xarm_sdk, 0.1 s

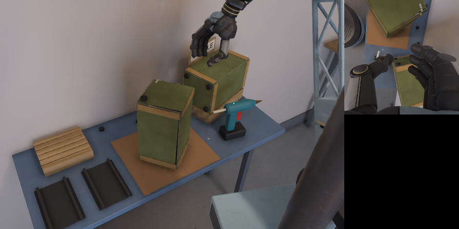R 744 95 389, 3 36 -93, 87 44 20, 37, tips 0 -31 176, 30 29 178, 0 29 178, -30 29 178. Base. Camera -243 426 986, 74 -16 -65, -19 -98 3
arm.set_servo_cartesian([744.2, 94.9, 388.9, 167.8, -17.4, 120.6])
arm.set_gripper_position(207)
arm.move_thumb(0.0, -31.3, 176.1)
arm.move_index(30.3, 28.5, 178.1)
arm.move_middle(0.0, 29.2, 177.9)
arm.move_ring(-30.3, 29.0, 178.1)
base.move(0.0, 0.0, 0.0)

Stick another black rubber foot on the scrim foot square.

arm.set_servo_cartesian([773.3, 146.3, 367.1, 172.7, -8.7, 131.2])
arm.set_gripper_position(206)
arm.move_thumb(0.0, -30.9, 175.5)
arm.move_index(30.3, 28.7, 177.9)
arm.move_middle(0.0, 29.0, 177.7)
arm.move_ring(-30.3, 28.6, 177.6)
base.move(-0.1, 0.0, 0.0)
